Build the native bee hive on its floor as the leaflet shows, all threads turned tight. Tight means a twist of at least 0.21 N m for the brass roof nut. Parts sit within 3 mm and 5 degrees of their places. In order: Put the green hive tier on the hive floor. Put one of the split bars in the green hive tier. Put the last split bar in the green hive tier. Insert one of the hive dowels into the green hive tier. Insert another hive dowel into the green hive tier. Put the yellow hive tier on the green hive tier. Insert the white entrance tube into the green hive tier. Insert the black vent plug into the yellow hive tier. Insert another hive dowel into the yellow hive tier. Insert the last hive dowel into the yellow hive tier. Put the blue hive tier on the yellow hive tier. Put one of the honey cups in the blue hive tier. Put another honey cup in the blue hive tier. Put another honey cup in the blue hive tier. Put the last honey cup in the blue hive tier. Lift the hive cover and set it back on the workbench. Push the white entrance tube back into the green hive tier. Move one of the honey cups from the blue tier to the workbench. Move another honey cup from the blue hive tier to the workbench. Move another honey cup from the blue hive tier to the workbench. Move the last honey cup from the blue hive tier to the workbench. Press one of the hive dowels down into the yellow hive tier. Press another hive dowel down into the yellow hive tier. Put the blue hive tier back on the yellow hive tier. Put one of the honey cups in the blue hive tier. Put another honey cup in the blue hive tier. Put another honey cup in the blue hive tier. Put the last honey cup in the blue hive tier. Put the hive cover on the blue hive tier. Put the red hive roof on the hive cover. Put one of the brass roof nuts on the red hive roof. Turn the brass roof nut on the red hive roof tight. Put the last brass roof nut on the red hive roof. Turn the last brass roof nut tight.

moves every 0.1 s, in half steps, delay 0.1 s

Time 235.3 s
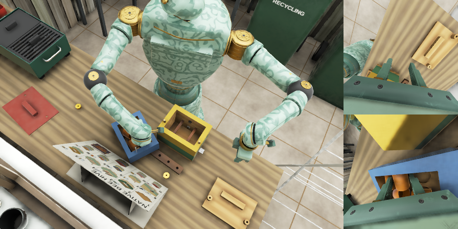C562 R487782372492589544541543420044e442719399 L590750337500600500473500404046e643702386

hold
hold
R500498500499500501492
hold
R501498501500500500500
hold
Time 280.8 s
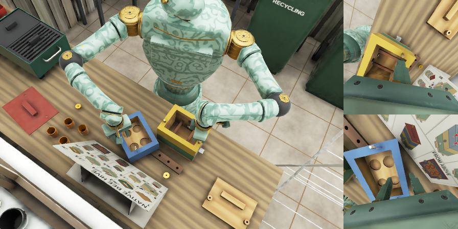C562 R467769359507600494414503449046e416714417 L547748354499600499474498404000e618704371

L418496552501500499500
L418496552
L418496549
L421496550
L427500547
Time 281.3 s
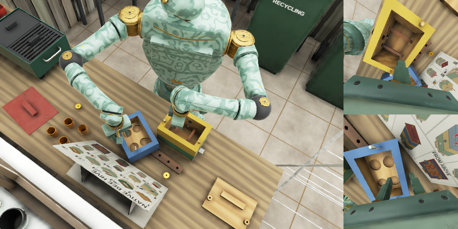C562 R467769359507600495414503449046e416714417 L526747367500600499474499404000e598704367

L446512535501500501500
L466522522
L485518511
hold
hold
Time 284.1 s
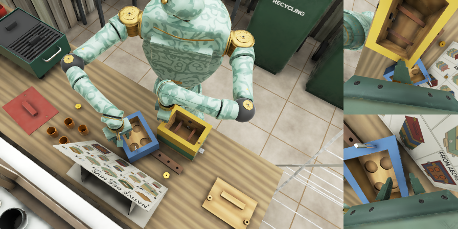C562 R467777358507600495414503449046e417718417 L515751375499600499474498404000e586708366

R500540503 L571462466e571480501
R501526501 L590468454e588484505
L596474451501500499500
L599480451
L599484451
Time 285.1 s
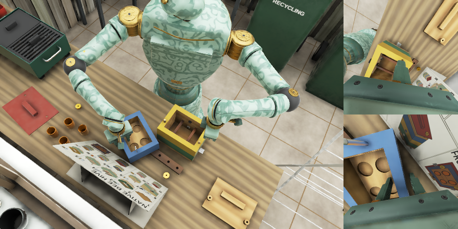C562 R467784359507600495414503449046e418722417 L561741352498600499473499404000e627700375

L596520451
L595526453
L590532457
L576528464
L555522475
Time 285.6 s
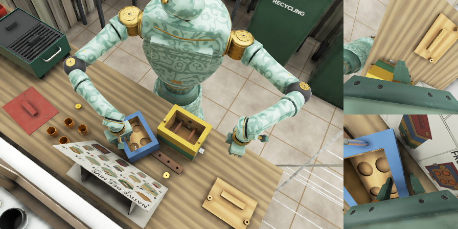C562 R467784359507600495414503449046e418722417 L585748339499600500473500404000e640702384

L528510486
L510502496
hold
hold
R500500500500500500460 L499500501
R500500500500500500460
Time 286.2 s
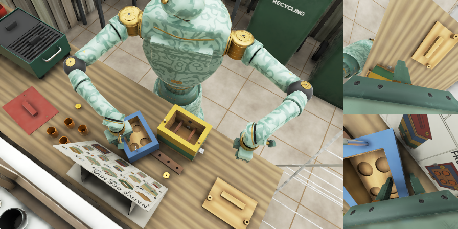C562 R467784359507600495414503449046e418722417 L590750337499600499474499404000e643703386

R501498501500500500460
R500498503500500500479
hold
hold
R500492500
R499468501
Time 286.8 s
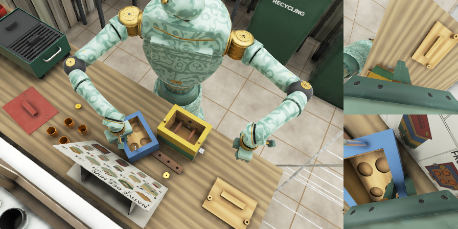C562 R467784359507600494414503450022e418722417 L590750336499600499474499404000e643703386

R497438500
R490408498
R486390496
R490382495
R502380496
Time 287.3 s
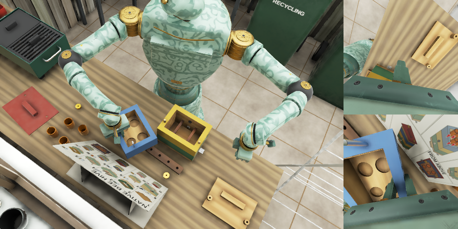C562 R464765358506600494414503449022e416713417 L590750336499600499473499404000e643703386

R514382498500492500500
R528388499501484501500
R560414497501478501500
R589446495501478501500
R609472496503476503500
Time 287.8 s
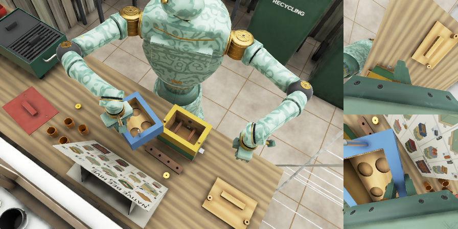C562 R473740358505600496421501439022e420697413 L590750337500600499473499404000e643703386

R615484496503478503500
R616490498501478501500
R615490499501478501500
R615490499503476500500
R615492496503476500500
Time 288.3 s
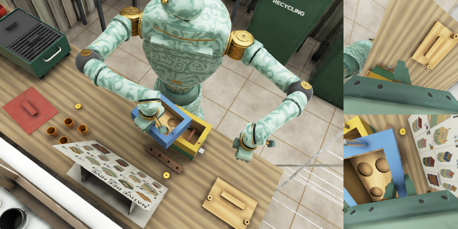C562 R502737356501600498434499424022e441692400 L590750336500600499473499404000e643703386

R612502499501478501500
R603514501501482501500e593518478
R576524504501488499500
R545528502
R518522502
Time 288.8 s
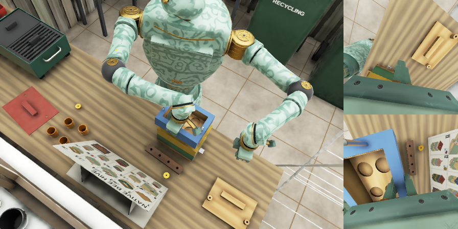C562 R527741356499600499447498415022e465693393 L590750336499600499474499404000e643703386

R507510502
R503502503
hold
hold
R499494501504500499500
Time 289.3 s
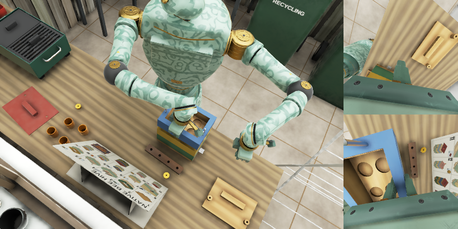C562 R529744356500600498447499415022e467696393 L590750336499600499473499404000e643703386

hold
hold
R501500504
R500504506503502497500
R500508506
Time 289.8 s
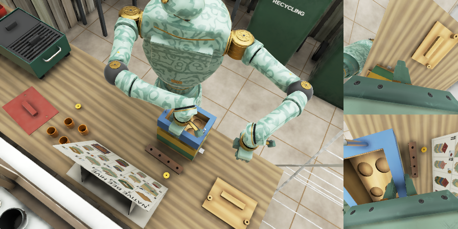C562 R529744356500600500447500415022e467696393 L590750336499600499474499404000e643703386

R500508503
R500510503
R501514504
R500516503
R501518501
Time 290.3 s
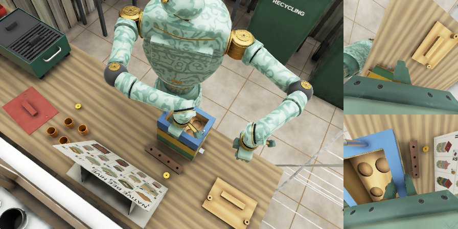C562 R528748356500600500446500416022e466698392 L590750336499600499474499404000e643703386

R501512501
R501506501
R501500501
hold
R501498501501500499500
hold
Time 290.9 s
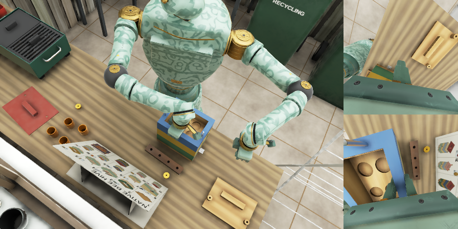C562 R528751356500600500446500416022e466701392 L590750336499600499473499404000e643703386

R501500501500500500524
hold
hold
R500500503
R500496503
R499480501
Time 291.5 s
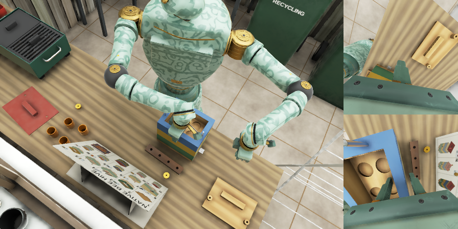C562 R529751356500600500446500416046e466701392 L590750336499600499474499404000e643703386

R499462501
R496454501
R487452504500502500512
R453460507501506501500
R416468514505510503500
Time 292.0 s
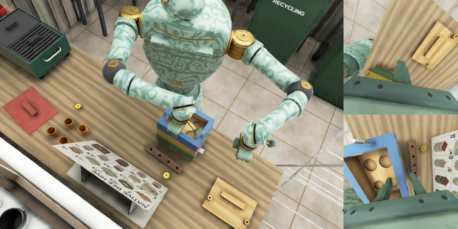C562 R527742357500600500446500416058e465695393 L590750336499600499473499404000e643703386

R390472518507512505500
R383474519507514505500
R383478519507514505500
R381484521507514505500
R381488521507514505500e417496542
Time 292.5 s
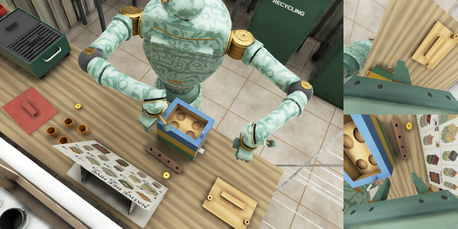C562 R499735361498600505437502423058e444688399 L590750336499600499474499404000e643703386

R380492522507514505500
R380496522507514507500
R380498522507514507500
R381506521505514506500
R383516519505514506500
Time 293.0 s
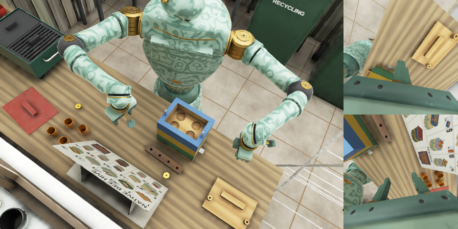C562 R468734366495599510427503432058e424687412 L590750337499600499474499404000e643703386

R386532519507516507500
R393548518507516507500
R403564517507514507500
R411576518505514506500e466556534
R418582517505514506500
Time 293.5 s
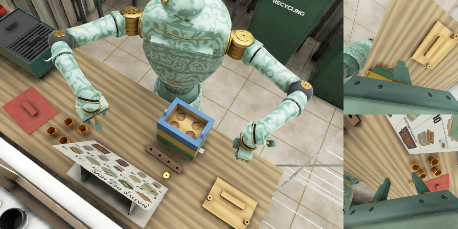C562 R441746371491598517419503442058e411694424 L590750337499600499474499404000e643703386

R420584516504514507500
R421582514504512507500
R427580515504512507500
R448568511503508506500
R471552507500504503500
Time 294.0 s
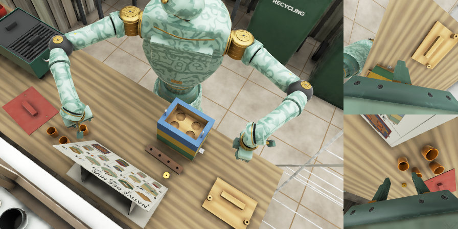C562 R420768374489597522412501452058e406707430 L590750337499600499474499404000e643703386

R489530502
R496516501500502500500
hold
hold
hold
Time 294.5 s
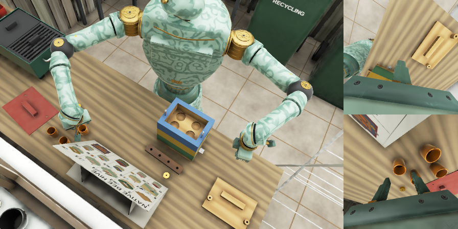C562 R418774374488597522411500454058e405711431 L590750336499600499474499404000e643703386

R501514501
R501530501
R503538500
R501534501
R501532501
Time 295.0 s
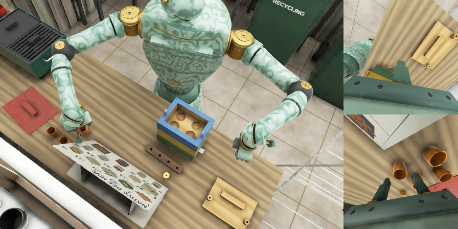C562 R418780374488597522411500454058e406714431 L590750336499600499473499404000e643703386

R501528501
R501518501
hold
hold
hold
R500498500500498500479
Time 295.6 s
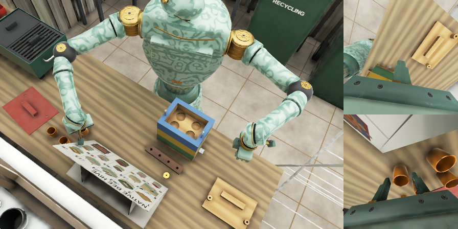C562 R418785375488597522411500454058e406717430 L590750337499600499473499404000e643703386

hold
R500498500500500500500
hold
hold
R500496500500500500497
R503480500500498500500
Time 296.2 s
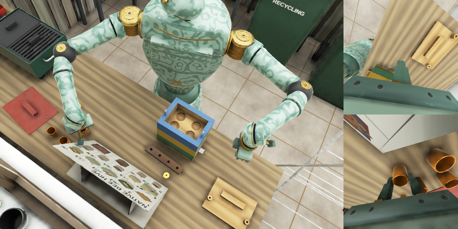C562 R418785374488597522412500453039e406717430 L590750336499600499474499404000e643703386

R506454500499496499500
R520430498497484497500
R546416494497468494500
R561412491498454491500
R567410491496450490500
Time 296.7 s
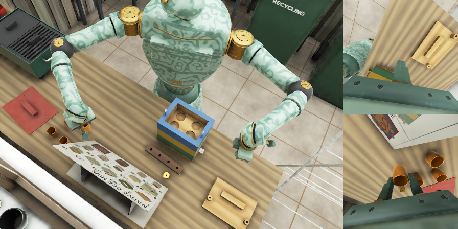C562 R425770374488597519420502440039e406711431 L590750337499600499474499404000e643703386

R569408489496448490500
R569408489496448490500
R569410489496450493500
R570410491496450493500
R570410491497448494500
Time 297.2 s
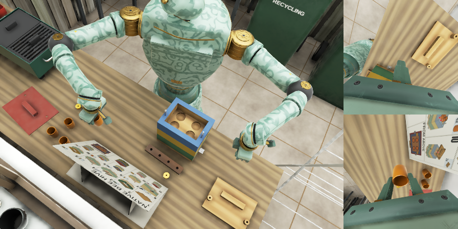C562 R442746371488599509456503410039e408701426 L590750336499600499474499404000e643703386

R571412490496448496500
R583430487496448496500
R598460487495446497500
R608484486496446498500
R613496488494448500500
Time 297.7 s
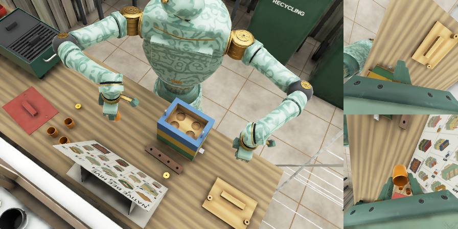C562 R464729368489599500504500400039e417691417 L590750337500600499474499404000e643703386

R614498486494448500500e568514441
R614498486493448501500e571520444
R613500488494448503500e581516446
R613500488494450503500e583518452
R614500486494450503500e590516457
